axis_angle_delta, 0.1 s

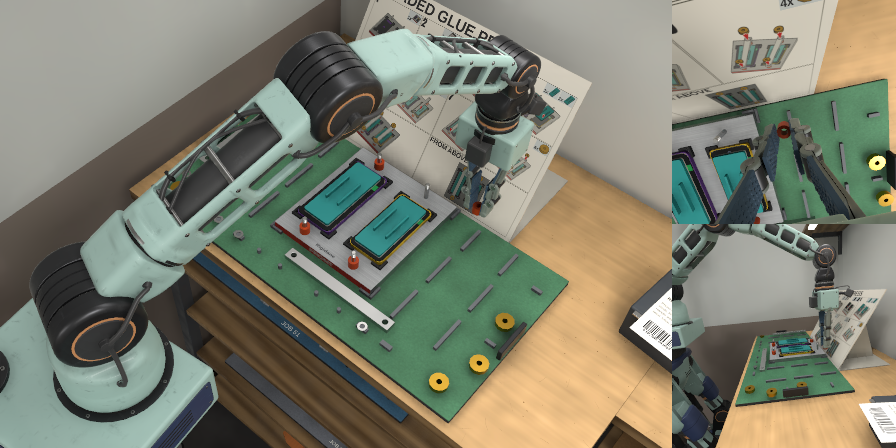R 617 -224 96, 0 -1 -100, -8 -100 1, 17. Base. Camera -250 -516 1137, 52 34 -78, 56 -83 1

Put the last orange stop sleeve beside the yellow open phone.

position: 0.6 5.5 0.0; rotation: 0.99 0.11 0.12 0.3; gripper: 1.1
base: 0.0 0.0 0.0
